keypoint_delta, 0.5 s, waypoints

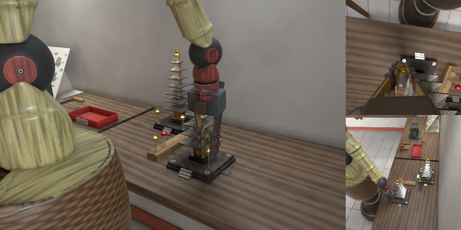R 78 413 809, 2 100 7, -88 -2 48, 20. Base. Camera 514, -2 35 94, 100 5 0

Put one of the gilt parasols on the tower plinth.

R499500501482499509517500490
